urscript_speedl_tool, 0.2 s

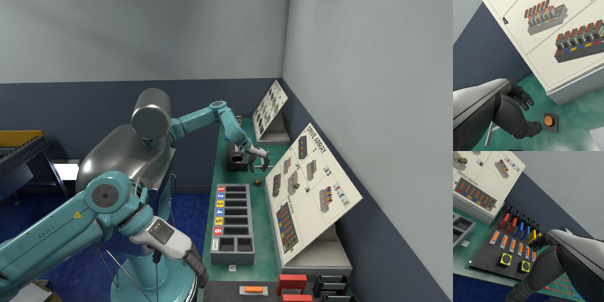R -114 461 286, 0 100 0, 93 0 -38, 96, tips 15 -12 123, 21 106 124, 4 106 125. L 129 617 856, 0 100 0, -96 0 -28, 35, tips 16 -22 124, 24 -72 125, 6 -72 125. Base. Camera 701, -1 52 86, 100 3 0

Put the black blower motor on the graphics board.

speedl(in_tool([0.000, 0.000, 0.000, 0.00, 0.00, 0.00]), a=5) # right
rq_move(0) # right
set_thumb([0.000, 0.000, 0.000]) # right
set_index([0.000, 0.000, 0.000]) # right
set_middle([0.000, 0.000, 0.000]) # right
speedl(in_tool([0.019, 0.003, 0.077, 0.00, 0.00, -0.05]), a=5) # left
rq_move(161) # left
set_thumb([0.000, 0.000, 0.000]) # left
set_index([0.000, 0.000, 0.000]) # left
set_middle([0.000, 0.000, 0.000]) # left
set_base([0.000, 0.000, 0.00])
